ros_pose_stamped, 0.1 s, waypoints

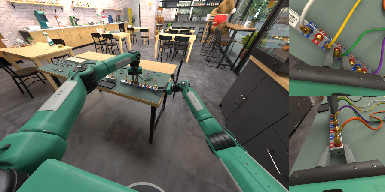R 767 90 20, 12 92 -38, 99 -13 0, 35. L 798 279 50, -1 0 -100, 40 -92 -1, 18. Camera 139 23 474, 74 20 -64, 26 -97 0
right_pose: {position: {x: 0.7673, y: 0.0901, z: 0.0203}, orientation: {x: -0.625, y: -0.547, z: -0.417, w: 0.369}}
right_gripper: {position: 0.0347}
left_pose: {position: {x: 0.7984, y: 0.2794, z: 0.0498}, orientation: {x: -0.979, y: -0.202, z: 0.004, w: 0.002}}
left_gripper: {position: 0.0180}

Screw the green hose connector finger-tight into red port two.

right_pose: {position: {x: 0.7674, y: 0.0901, z: 0.0200}, orientation: {x: -0.624, y: -0.548, z: -0.416, w: 0.369}}
right_gripper: {position: 0.0244}
left_pose: {position: {x: 0.7988, y: 0.2796, z: 0.0496}, orientation: {x: -0.989, y: -0.147, z: 0.002, w: 0.001}}
left_gripper: {position: 0.0100}
